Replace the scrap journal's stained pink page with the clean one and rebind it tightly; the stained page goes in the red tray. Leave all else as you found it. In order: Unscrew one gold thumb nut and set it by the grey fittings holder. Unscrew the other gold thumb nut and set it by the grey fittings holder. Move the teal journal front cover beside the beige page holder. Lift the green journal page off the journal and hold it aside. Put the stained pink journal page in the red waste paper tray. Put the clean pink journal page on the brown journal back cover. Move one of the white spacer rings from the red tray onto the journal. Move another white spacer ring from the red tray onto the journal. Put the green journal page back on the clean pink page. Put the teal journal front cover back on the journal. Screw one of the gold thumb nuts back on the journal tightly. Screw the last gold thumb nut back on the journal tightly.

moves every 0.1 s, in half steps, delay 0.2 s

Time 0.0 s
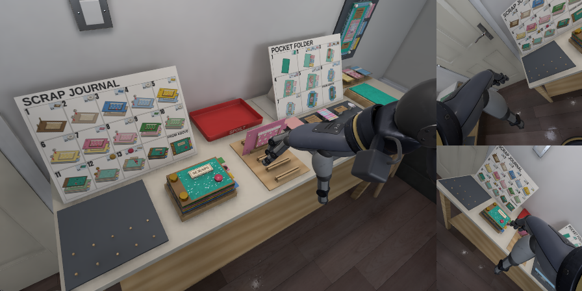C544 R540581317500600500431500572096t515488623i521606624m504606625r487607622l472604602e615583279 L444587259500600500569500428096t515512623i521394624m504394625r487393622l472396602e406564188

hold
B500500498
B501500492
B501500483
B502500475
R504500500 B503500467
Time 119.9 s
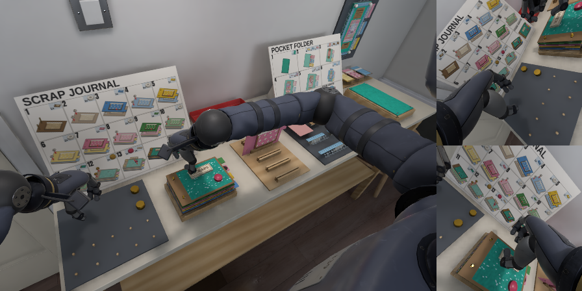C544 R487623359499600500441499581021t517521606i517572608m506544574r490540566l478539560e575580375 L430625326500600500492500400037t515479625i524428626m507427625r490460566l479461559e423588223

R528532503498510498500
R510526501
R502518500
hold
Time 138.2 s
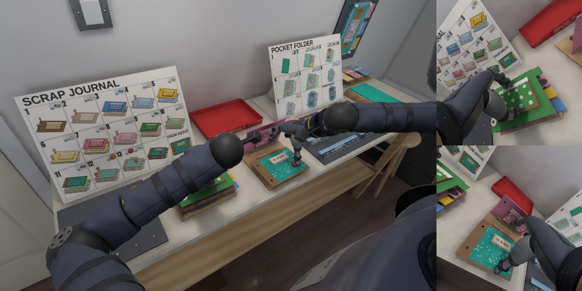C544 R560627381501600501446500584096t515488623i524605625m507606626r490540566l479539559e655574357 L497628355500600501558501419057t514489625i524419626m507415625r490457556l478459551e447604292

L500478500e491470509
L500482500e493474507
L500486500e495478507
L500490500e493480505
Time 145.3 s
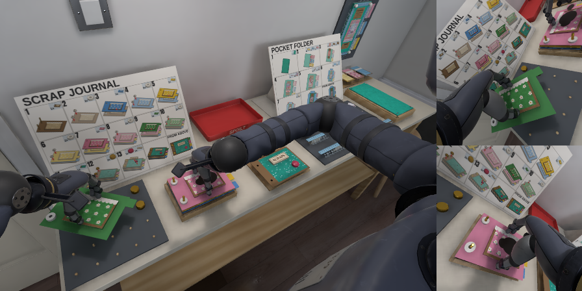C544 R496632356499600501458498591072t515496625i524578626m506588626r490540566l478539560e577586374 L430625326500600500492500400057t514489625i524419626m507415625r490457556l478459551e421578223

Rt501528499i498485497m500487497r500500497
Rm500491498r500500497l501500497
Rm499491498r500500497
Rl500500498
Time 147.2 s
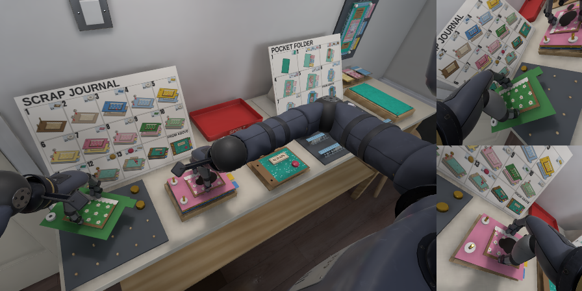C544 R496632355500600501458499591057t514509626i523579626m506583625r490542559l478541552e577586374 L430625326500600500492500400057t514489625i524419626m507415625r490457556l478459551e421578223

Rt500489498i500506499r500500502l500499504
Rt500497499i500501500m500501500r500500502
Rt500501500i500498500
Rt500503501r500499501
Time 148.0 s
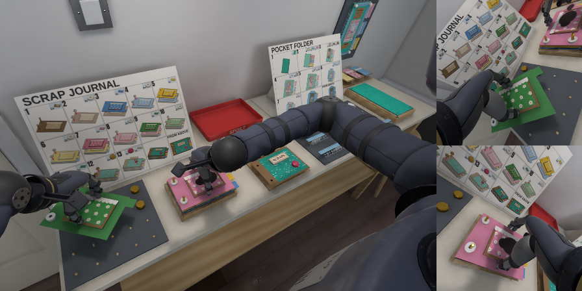C544 R496632356499600501458499591084t515497625i524596625m506597625r490540566l478539560e577586374 L430625326500600500492500400057t514489625i524419626m507415625r490457556l478459551e421578222

R502496498
R502492498
R500486500
R500486502500498500500
R502488502
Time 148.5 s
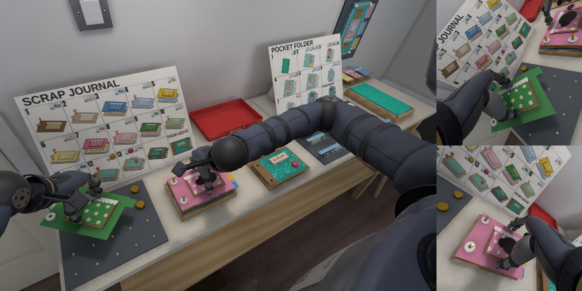C544 R497631355499600501458499591084t515497625i524596625m506597625r490540566l478539560e577585374 L430625326500600500492500400057t514489625i524419626m507415625r490457556l478459551e421578222

hold
hold
hold
R498510496t500504500i500495500m500495500
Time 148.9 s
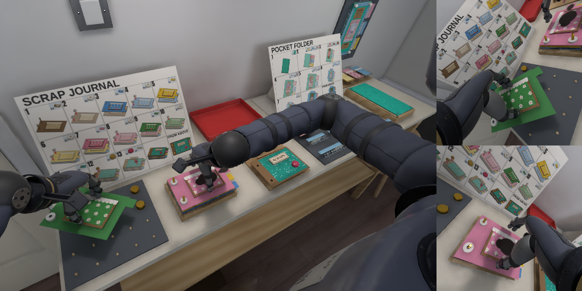C544 R497629356499600501457499590084t515497625i524596625m506597625r490540566l478539560e577584375 L430625326500600500492500400057t514489625i524419626m507415625r490457556l478459551e421578222

R499520494500502500500
R500518496i500495500m500495500
R500510498t500503500i500495500m500495500
R500504500t500503500i500495500m500495500
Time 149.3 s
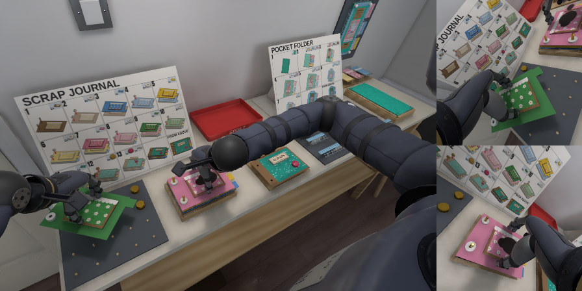C544 R497632355500600501458499591076t515501625i524591625m506592625r490540566l478539560e577586374 L430625326500600500492500400057t514489625i524419626m507415625r490457556l478459551e421578222

Rt500503500i500495500m500495500
Rt500503500i500495500m500495500
Rt500499500i500495500m500495500
Ri500495500m500495500
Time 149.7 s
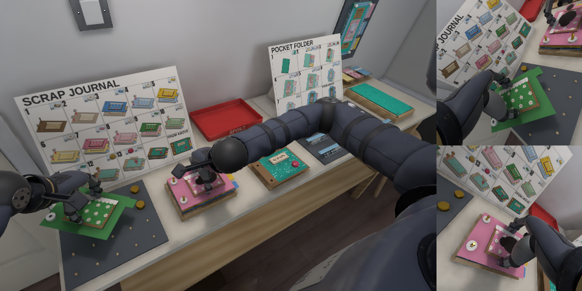C544 R496632355499600501458499591067t515503625i523585625m506586625r490540566l478539560e577586374 L430625326500600500492500400057t514489625i524419626m507415625r490457556l478459551e421578222

Ri500495500m500495500
Rt500499500i500495500m500499500
Ri500495500
Ri500499500
Rt500511500i500495499m500494499r500501498l501501499
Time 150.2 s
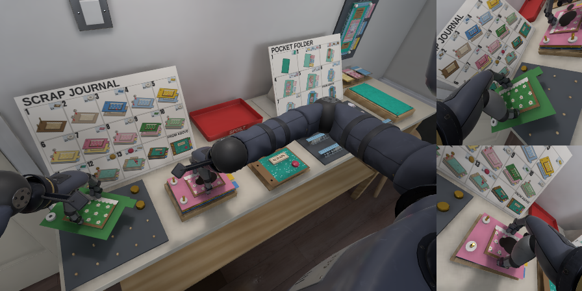C544 R496632355499600501458499591065t515502625i524579625m506584625r490540566l478539560e577586374 L430625326500600500492500400057t514489625i524419626m507415625r490457556l478459551e421578223

Rt501523500i499490499m500489498r500500497l501500497
Rt501530498i499486498m499485497r500500497
Ri499486498r500500497l501500497
Rr500500497l501500497
Rr500500497
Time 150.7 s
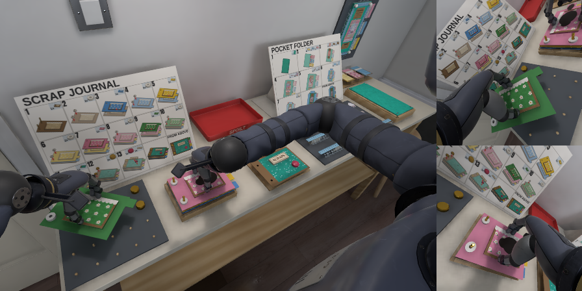C544 R496632355499600501458499591057t515509625i524579625m506583625r490540563l479539557e577586374 L430625326500600500492500400057t514489625i524419626m507415625r490457556l478459551e421578223

Rr500500497l500500498
Rr500501497l500500498
hold
Rr500501498l500501498
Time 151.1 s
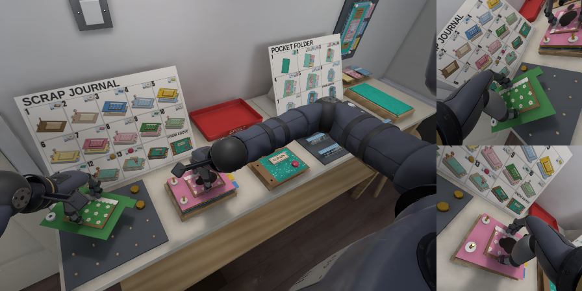C544 R496632355499600501458499591057t515509625i524579625m506583625r490540559l479539554e577586374 L430625326500600500492500400057t514489625i524419626m507415625r490457556l478459551e421578223

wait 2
Rt501521498i499489499m500489498
Rt501508500i500500501m500498500r500500502l500500502
Rt500494500i500513501m500510500r500499506l500499505
Rt500488499i500517500m500513500
Rt500485498i500519498m500514499
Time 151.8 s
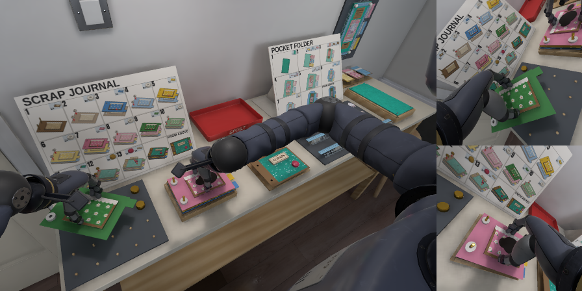C544 R497632355499600501458499591057t515510625i524581626m506585626r490541560l479540554e577586374 L430625326500600500492500400057t514489625i524419626m507415625r490457556l478459551e421578222

Rt500486498i500509498m500506499r500500502l500500502
Rt500494499i500502499r500500502
Rt500500501l500500502
Rt500503501r500500502
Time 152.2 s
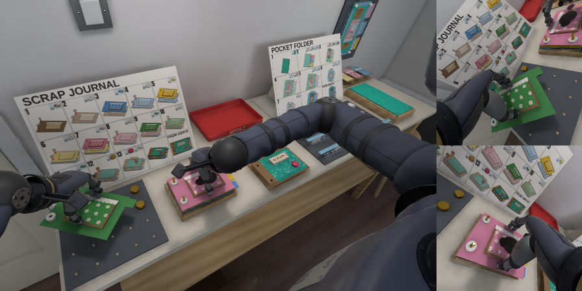C544 R497633355500600501458499591088t515494624i524598625m507597625r490540564l478539558e577586374 L430625326500600500492500400057t514489625i524419626m507415625r490457556l478459551e421578222

hold
Rl501500501
hold
R502498500
R502494500
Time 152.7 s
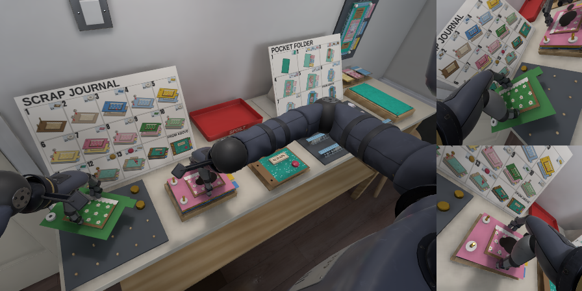C544 R496632355500600501458499591084t515497625i524597625m507596625r490540566l479539559e577586374 L430625326500600500492500400057t514489625i524419626m507415625r490457556l478459551e421578222

R500490500
R500486502
R500486502
R500488502500498500500
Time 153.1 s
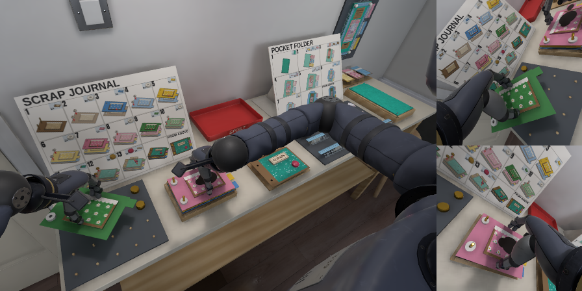C544 R497631355500600501458499591084t515497625i524597625m507596625r490540566l479539560e577585374 L430625326500600500492500400057t514489625i524419626m507415625r490457556l478459551e421578222

R500492502
hold
hold
hold
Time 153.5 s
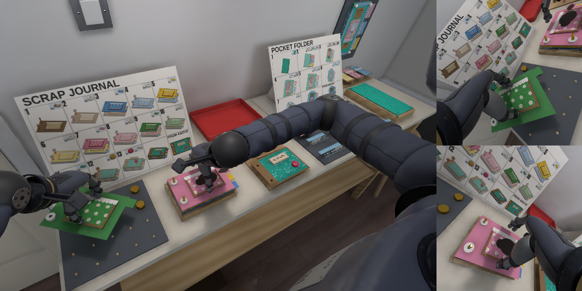C544 R496629356500600501457499590084t515497625i524597625m507596625r490540566l479539560e577585374 L430625326500600500492500400057t514489625i524419626m507415625r490457556l478459551e421578222

R500512498500502500500t500504500i500493501m500494501
R502520496
R502518496i500494500
R500510498t500503500i500496500m500495500
Rt500503500i500496500m500495500
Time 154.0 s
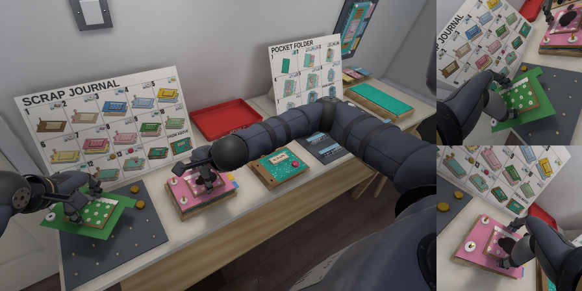C544 R497632355500600501458499591075t515501625i524590626m506591626r490540566l479539560e577586374 L430625326500600500492500400057t514489625i524419626m507415625r490457556l478459551e421578222

Rt500503500i500495500m500495500
Rt500503500m500495500
Rt500498500i500496500m500495500
Ri500495500m500495500
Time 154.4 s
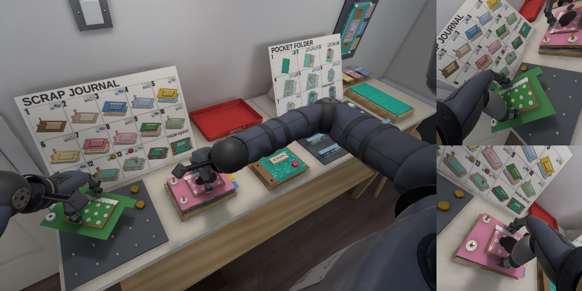C544 R497632355499600501458499591066t515504625i523585625m506585626r490540566l479539560e577587374 L430625326500600500492500400057t514489625i524419626m507415625r490457556l478459551e421578222

Rm500495500
Ri500495500m500499500
Rt500498500i500495500
Ri500495500
Rt500509500i500495499m500494498r500500499l500500499
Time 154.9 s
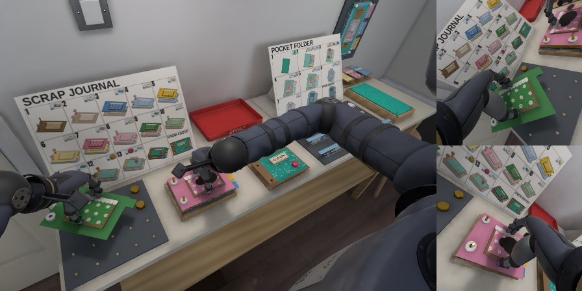C544 R497632355499600501458499591066t515500625i524580626m507584626r490540566l479539560e577587374 L430625326500600500492500400057t514489625i524419626m507415625r490457556l478459551e421578223

Rt501522500i499490499m500489498r500500497l500500497
Rt502531498i499485498m499485497
Ri499486498m499486497r500500497l501500497
Rr500500497l501501497
hold
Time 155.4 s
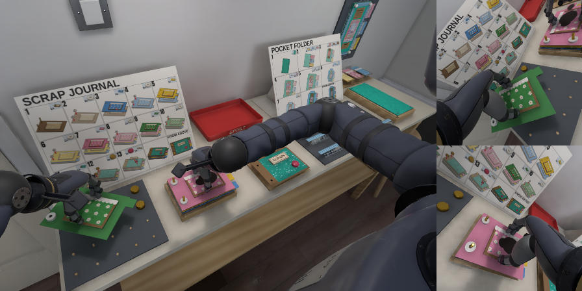C544 R496632355499600501458499591057t515509625i524579626m507583626r491540563l479539557e577587374 L430625326500600500492500400057t514489625i524419626m507415625r490457556l478459551e421578223

Rr500500497l500500498
Rr500500497l500500498
hold
hold
Rr499501498l500501499
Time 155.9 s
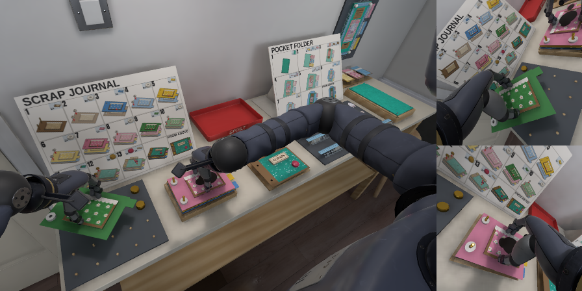C544 R496632355499600501458499591057t515509625i524579626m507583626r491540559l479540553e577587374 L430625326500600500492500400057t514489625i524419626m507415625r490457556l478459551e421578223

hold
hold
R500500500r500501499l500501499
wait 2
Rr500502499
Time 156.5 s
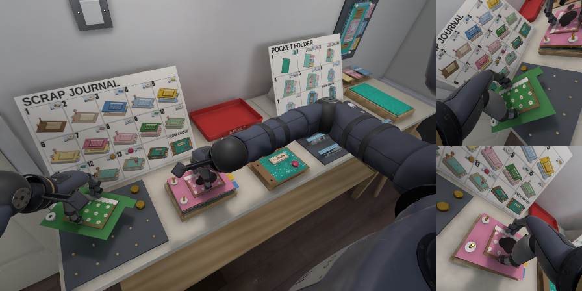C544 R496632355500600501458499591057t515509625i524578626m507582626r490542556l478542551e577587374 L430625326500600500492500400057t514489625i524419626m507415625r490457556l478459551e421578222

Rt501522498i499488498m499487497r500501500
Rt501511500i499498500m500496499r500500503l500499501
Rt500496500i500511501m500508500r500499504l500499503
Rt500489499i500518500m500514500r500498508l500498505
Rt500486499i501519499m500515500r500499506
R500500500t500486498i500510498m500508499
Rt500494499i500502499r500500502l500500502
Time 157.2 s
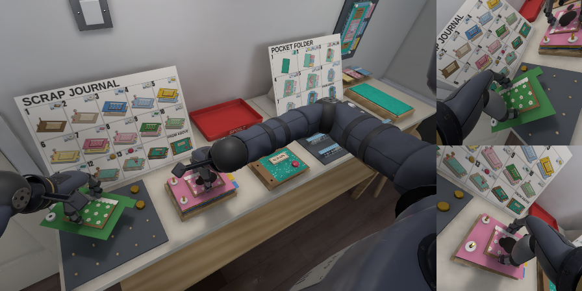C544 R496632355500600501458499591073t515504625i523592626m507592626r490540562l478540555e577587374 L430625326500600500492500400057t514489625i524419626m507415625r490457556l478459551e421578222

Rt501500500i500499500m500499500r500500502
Rt500502500
Rl501500502
Rt500501500
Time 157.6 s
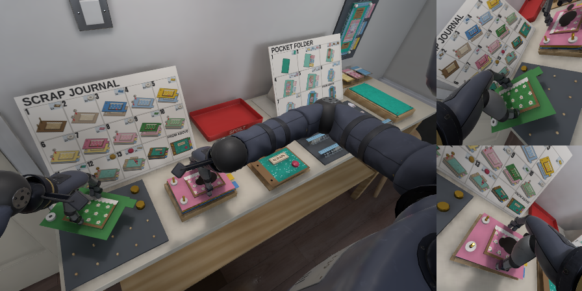C544 R496632355500600501458499591084t515497624i524596625m506596625r490540566l479539558e577587374 L430625326500600500492500400057t514489625i524419626m507415625r490457556l478459551e421578222

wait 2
R502498500
R502494500
R500488500
R500486502
R500488502500498500500
R500492502
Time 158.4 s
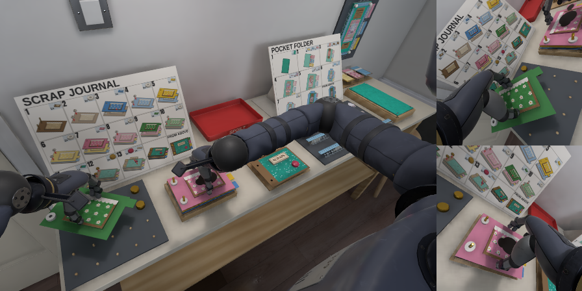C544 R497630355500600501458499591084t515497624i524596625m507596625r490540566l479539559e577586374 L430625326500600500492500400057t514489625i524419626m507415625r490457556l478459551e421578223

hold
R500498500
hold
hold
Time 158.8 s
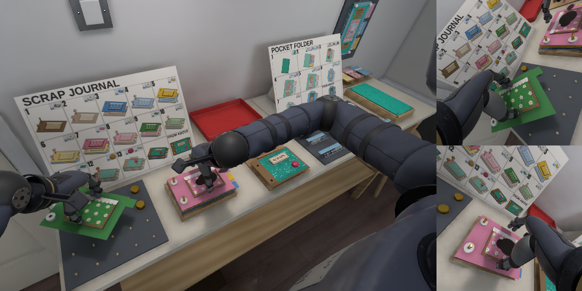C544 R496629356500600501457499590084t515497624i524596625m507596625r490540566l479539559e577585374 L430625326500600500492500400057t514489625i524419626m507415625r490457556l478459551e421578222

R502510498500502500500t500506500i500495500m500495500
R502518496
R502516496t500506500i500495500m500495500
R500508500t500505500i500495500m500495500
R500504500t500505500i500494500m500495500
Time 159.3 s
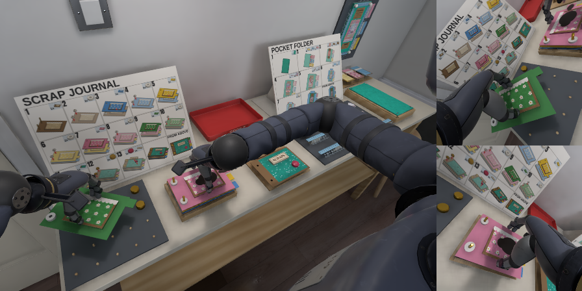C544 R497631355500600501458499591075t515502624i524592625m506592625r490540566l479539559e577587374 L430625326500600500492500400057t514489625i524419626m507415625r490457556l478459551e421578222

Rt500505500i500495500m500495500
Rt500505500i500495500m500495500
Rt500505500i500495500m500495500
Rt500505500i500495500m500495500
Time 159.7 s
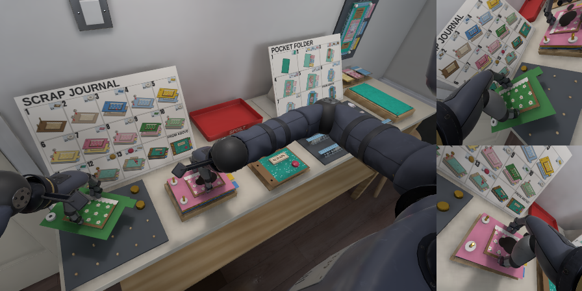C544 R497632355500600501458499591063t515508624i524586625m506586626r490540566l479539559e577587374 L430625326500600500492500400057t514489625i524419626m507415625r490457556l478459551e421578222

Rt499500500i500495500m500499500
Ri500495500
Ri500495500
Rt500506500i500498500m500497499
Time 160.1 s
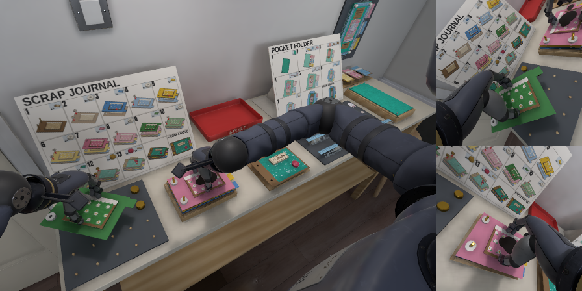C544 R497632355500600501458499591058t515509624i524580625m506584626r490540566l479539559e577587374 L430625326500600500492500400057t514489625i524419626m507415625r490457556l478459551e421578222

Rt501508500i500497500m500496499r500500498l500500499
Rt501508500i500498500r500500497l500500498
Rt501508500i500497500m500495500
Rm500497500r500500498
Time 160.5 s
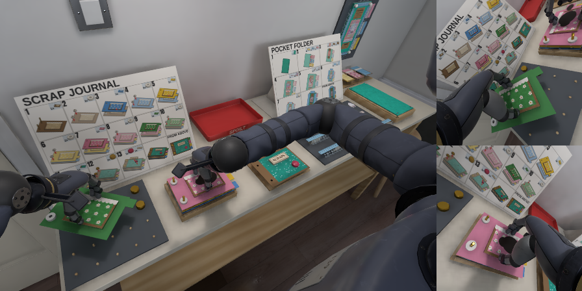C544 R497632355500600501458499591050t515514624i524577625m506580625r490540565l479539558e577587374 L430625326500600500492500400057t514489625i524419626m507415625r490457556l478459551e421578222

Rl500500499
hold
hold
R500500500
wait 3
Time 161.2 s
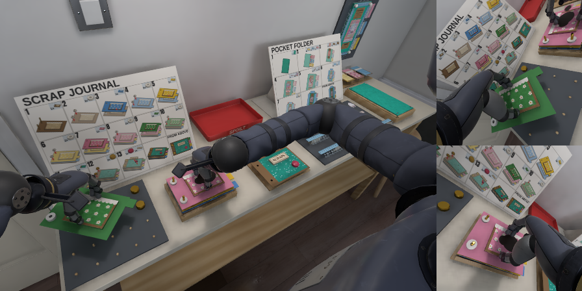C544 R497632355500600501458499591045t515516625i524575625m506578625r490540563l479540557e577587374 L430625326500600500492500400057t514489625i524419626m507415625r490457556l478459551e421578222

Rt501508499i500496500m500497500
Rt500507499i500494500m500495500r500501499
Rt500508498i499494499m500494499l500500499
Rt500508499i499494499m500494499r500501498
Rt501508499i500494499m500494499
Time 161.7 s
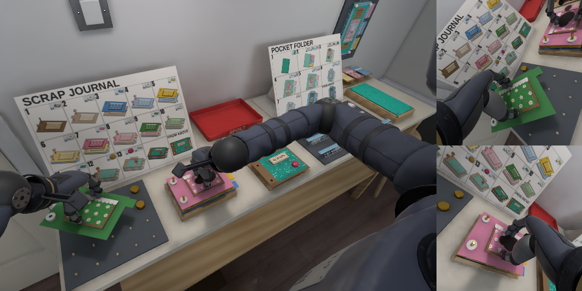C544 R497632355500600501458499591034t515523624i524570625m506574625r490541562l479540557e577587374 L430625326500600500492500400057t514489625i524419626m507415625r490457556l478459551e421578222

Rt500499502i501498501m500498502r500499504l500499504
Rt499499502i501498501m500498502
Rt499500501i500498501m500497501
Rt500504500i500495500m500494500
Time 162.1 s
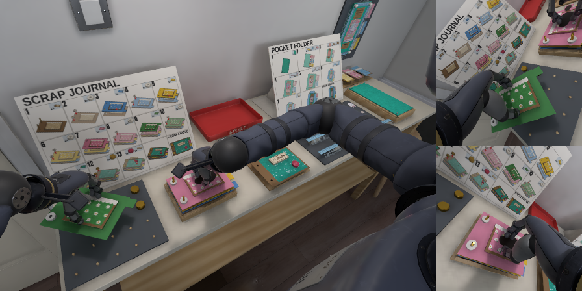C544 R497632355500600501458499591023t516529624i524565625m506569625r491540563l478539558e577587374 L430625326500600500492500400057t514489625i524419626m507415625r490457556l478459551e421578223

Rt500505500i500495500m500494500
Ri500494500m500495500
Rt500504500i500495500m500494500
Rt500505500i500494500m500494500
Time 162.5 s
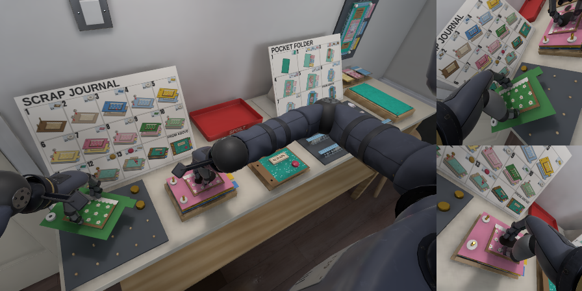C544 R497632355500600501458499591015t515531625i524560626m506563626r491540566l478539560e577587374 L430625326500600500492500400057t514489625i524419626m507415625r490457556l478459551e421578222

Rt500505500i500494500m500494500
Rt500506500i500494500m500494500
Ri500497500m500497500
R500500502t500492499i500513499m500510499
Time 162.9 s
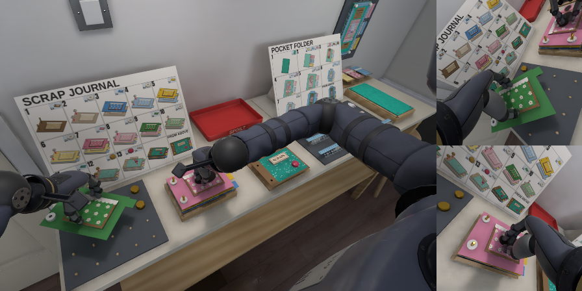C544 R497632355500600501458499591004t515535625i524553626m506556626r490540566l478539560e577587374 L430625326500600500492500400057t514489625i524419626m507415625r490457556l478459551e421578222

R500498504t500480499i500522500m500520500
R498496504500498500500t500469498i501527500m500522500
R498492504t500471499i499526500m500527500
R498490504t500477500i499525500m500525500
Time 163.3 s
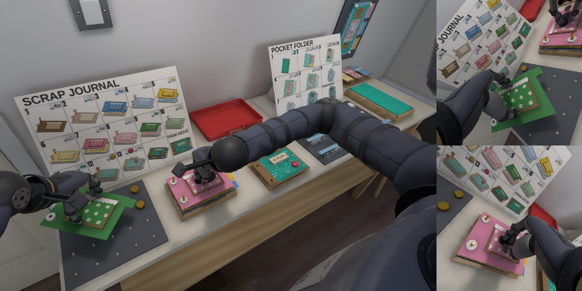C544 R497632355500600501458499591027t515525624i524567626m506567625r490540566l478539560e577587374 L430625326500600500492500400057t514489625i524419626m507415625r490457556l478459551e421578222

Ri499517499
R500496502500498500500i500509499
R500498500
hold
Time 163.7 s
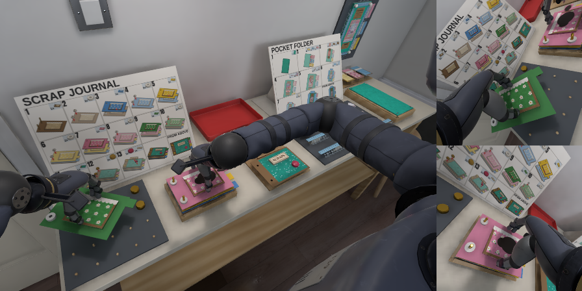C544 R496630356500600501457499590082t515498624i523595626m506595626r490540566l478539560e577586374 L430625326500600500492500400057t514489625i524419626m507415625r490457556l478459551e421578223

hold
hold
hold
R500500500
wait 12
R500506500t500505500i500495500m500496500
R500514498
R500514498t500505500i500495500m500496500
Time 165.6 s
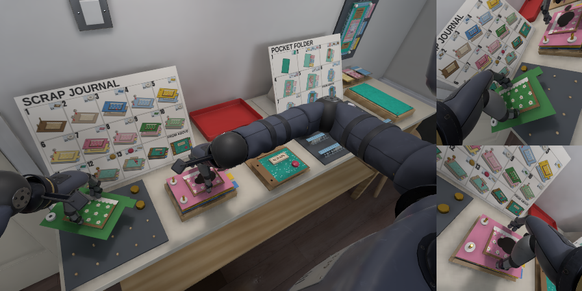C544 R496630356500600501457499590084t515497624i524596625m506596626r490540566l478539560e577586374 L430625326500600500492500400057t514489625i524419626m507415625r490457556l478459551e421578222

R500508500t499505500i500495500m500495500
Rt499505500i500495500
R502502500t500505500i500495500m500495500
Rt500504500i500495500m500495500
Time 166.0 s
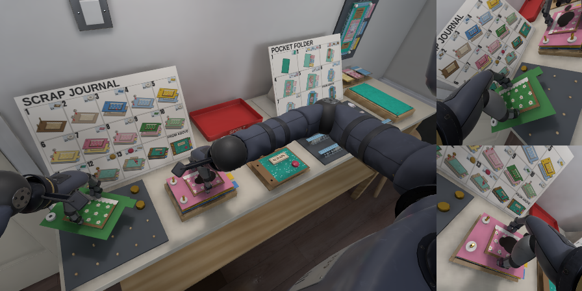C544 R496632356500600501457499590071t515504624i524589625m506590626r490540566l478539560e577587374 L430625326500600500492500400057t514489625i524419626m507415625r490457556l478459551e421578222

Rt500505500i500495500m500495500
Ri500495500m500495500
Rt500505500i500495500m500495500
Rt500505500i500495500m500495500
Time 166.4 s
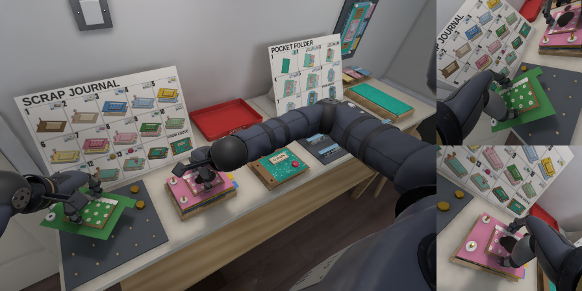C544 R496632356500600501457499590063t515507624i524583625m506586626r490540566l478539560e577587374 L430625326500600500492500400057t514489625i524419626m507415625r490457556l478459551e421578222

Rt500505500i500495500m500500499
Rt500505500i500501500
Rt501510500i500495500m500495499r500500499l501501499
Rt501521498i499490499m500489499r500500497l501500497
Rt502530494i499484497m499484497
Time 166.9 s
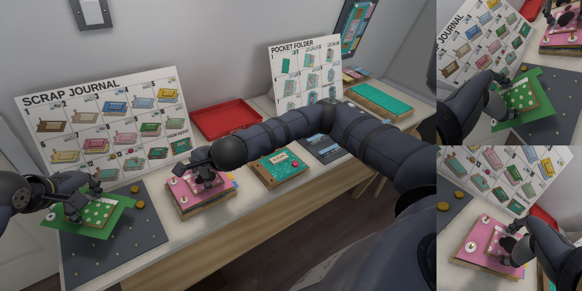C544 R496632356500600501457499590058t515510624i524581625m507585625r490540566l478539560e577587374 L430625326500600500492500400057t514489625i524419626m507415625r490457556l478459551e421578222

Rr500500497l501500497
Ri499485498r500500497l501501497
hold
Rr499500497l500500498
